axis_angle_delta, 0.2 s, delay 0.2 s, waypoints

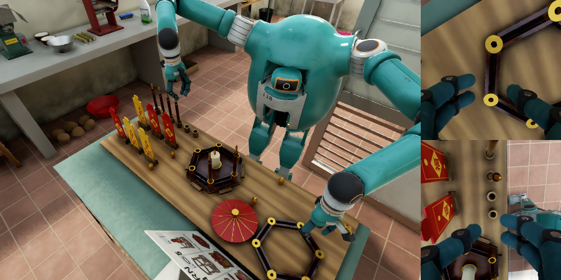R 329 -361 235, -7 2 -100, -98 17 8, 22, tips 0 -20 146, 12 19 147, -12 19 146. L 541 283 84, -1 0 -100, 77 -63 -1, 36, tips 0 27 145, 12 -26 147, -12 -26 147. Base. Camera 960 189 776, -60 -39 -70, -52 85 -2

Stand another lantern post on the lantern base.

right position: -1.7 -4.2 -0.4; rotation: 0.95 0.28 0.11 0.9; gripper: 2.2; thumb: 0.0 0.0 0.0; index: 0.0 0.0 0.0; middle: 0.0 0.0 0.0
left position: 0.0 0.0 0.0; rotation: 0.39 -0.12 -0.91 0.2; gripper: 3.6; thumb: 0.0 0.0 0.0; index: 0.0 0.0 0.0; middle: 0.0 0.0 0.0
base: -0.1 0.0 0.0
